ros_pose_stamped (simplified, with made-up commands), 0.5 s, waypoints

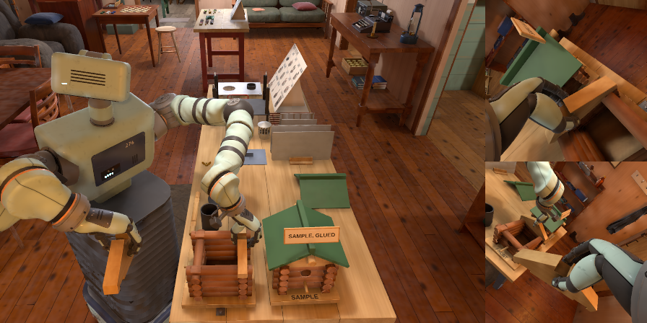R 524 -246 344, -4 5 -100, 72 69 0, 21, tips 13 21 105, 18 54 105, 3 54 105. L 594 33 156, -19 -15 -97, -73 -64 24, 24, tips 12 -21 104, 18 -57 105, 3 -57 105. Base. Camera 960 -430 836, -51 64 -58, 79 62 0
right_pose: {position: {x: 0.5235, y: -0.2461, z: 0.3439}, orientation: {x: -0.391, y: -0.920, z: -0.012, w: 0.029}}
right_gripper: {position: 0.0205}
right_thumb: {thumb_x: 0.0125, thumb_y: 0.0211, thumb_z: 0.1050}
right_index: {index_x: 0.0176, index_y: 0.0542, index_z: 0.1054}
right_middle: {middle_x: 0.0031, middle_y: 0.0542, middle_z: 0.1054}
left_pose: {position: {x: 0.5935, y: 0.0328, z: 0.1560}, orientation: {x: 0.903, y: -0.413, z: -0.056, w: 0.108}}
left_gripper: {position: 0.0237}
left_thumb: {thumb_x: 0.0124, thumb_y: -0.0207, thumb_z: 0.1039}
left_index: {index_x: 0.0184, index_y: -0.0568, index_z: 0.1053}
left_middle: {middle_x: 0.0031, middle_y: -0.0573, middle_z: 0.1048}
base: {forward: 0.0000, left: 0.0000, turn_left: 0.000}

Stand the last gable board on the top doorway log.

right_pose: {position: {x: 0.5124, y: -0.1419, z: 0.2623}, orientation: {x: -0.408, y: -0.907, z: -0.044, w: 0.098}}
right_gripper: {position: 0.0051}
right_thumb: {thumb_x: 0.0136, thumb_y: 0.0332, thumb_z: 0.1016}
right_index: {index_x: 0.0180, index_y: 0.0470, index_z: 0.1033}
right_middle: {middle_x: 0.0034, middle_y: 0.0504, middle_z: 0.1038}
left_pose: {position: {x: 0.5940, y: 0.0326, z: 0.1756}, orientation: {x: 0.903, y: -0.413, z: -0.056, w: 0.108}}
left_gripper: {position: 0.0378}
left_thumb: {thumb_x: 0.0123, thumb_y: -0.0143, thumb_z: 0.1039}
left_index: {index_x: 0.0187, index_y: -0.0640, index_z: 0.1053}
left_middle: {middle_x: 0.0030, middle_y: -0.0636, middle_z: 0.1048}
base: {forward: 0.0001, left: 0.0001, turn_left: 0.000}
